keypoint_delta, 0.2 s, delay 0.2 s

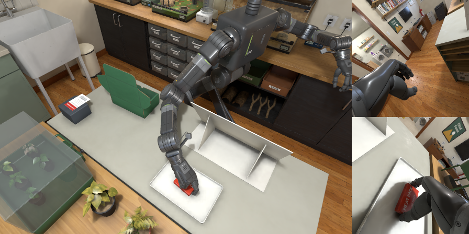R 51 841 371, -8 99 -9, 72 0 -69, 86, tips 15 -2 125, 24 98 126, 6 98 126, -10 41 58, -21 41 52. L 854 675 822, 4 97 -25, -15 26 95, 30, tips 15 -25 124, 21 -69 125, 4 -70 125, -12 -70 121, -28 -72 110. Base. Camera 1660, 1 75 67, 100 -1 0

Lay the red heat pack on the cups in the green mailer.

R499444501510500491489500511t500512501i500493501m500495500r499501498l500500500 L500500500t499500500i500499500m500500500r500499500l500500500 B500500500
